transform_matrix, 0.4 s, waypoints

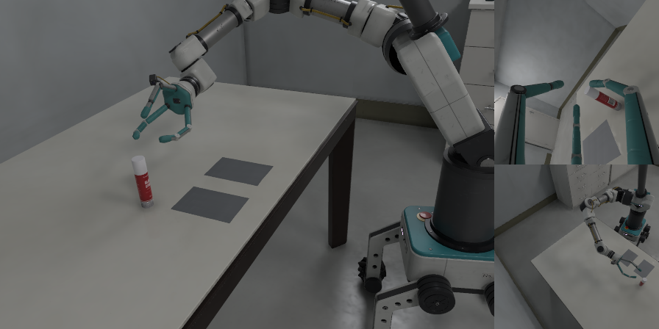R 776 229 801, 13 99 -8, 1 -9 -100, 60, tips 0 -37 199, 32 18 199, -32 18 200. Base. Camera 380 1040 1194, 19 -85 -50, -98 -18 -6
matrix: 0.991 0.011 0.135 0.776 -0.133 -0.087 0.987 0.229 0.023 -0.996 -0.085 0.801; gripper: 0.060; thumb: 0.000 -0.037 0.199; index: 0.032 0.018 0.199; middle: -0.032 0.018 0.200
base: 0.000 0.000 0.000

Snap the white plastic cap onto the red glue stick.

matrix: 0.991 0.010 0.133 0.776 -0.132 -0.088 0.987 0.229 0.021 -0.996 -0.086 0.822; gripper: 0.061
